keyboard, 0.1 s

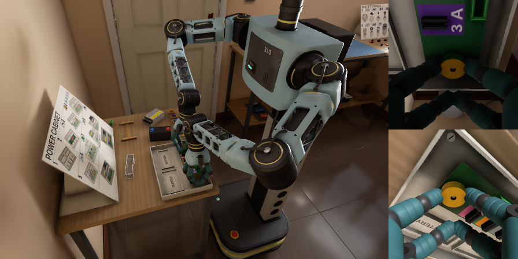R -37 693 718, -13 97 -20, 84 0 -55, 17, tips 19 -16 129, 19 17 131, -19 6 126, -19 -4 126. L 30 693 551, 7 97 -23, 96 0 28, 17, tips 19 16 130, 19 -17 131, -19 -5 126, -19 5 126. Base. Camera 733, 1 64 77, 100 -2 0

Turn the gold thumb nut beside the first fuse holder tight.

R> a2 w3 e13 x15 L> a4 w1 e13 x15
